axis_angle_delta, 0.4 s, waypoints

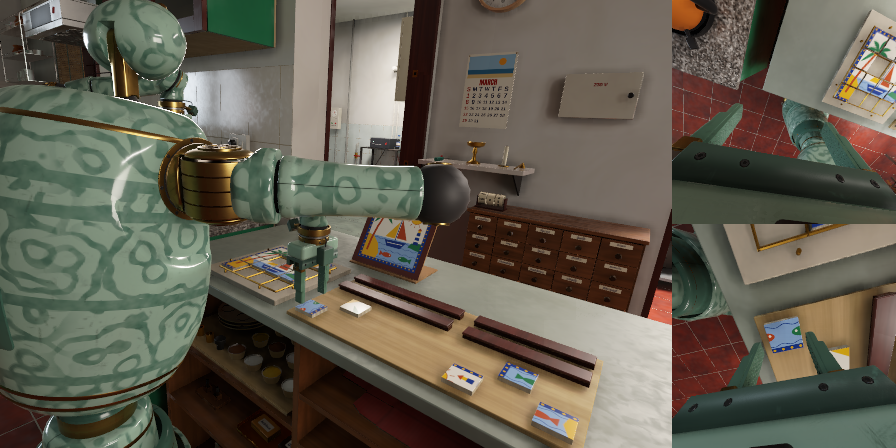R 348 -226 53, 0 0 -100, 99 -14 0, 59. L 400 304 294, 0 0 -100, 0 -100 0, 110. Base. Camera -278 -662 413, 82 50 -26, 53 -84 6

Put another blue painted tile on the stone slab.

right position: 0.1 -0.1 -2.7; rotation: -0.64 0.22 0.74 0.6
left position: 0.0 0.0 0.0; rotation: 0.81 -0.58 0.00 0.1
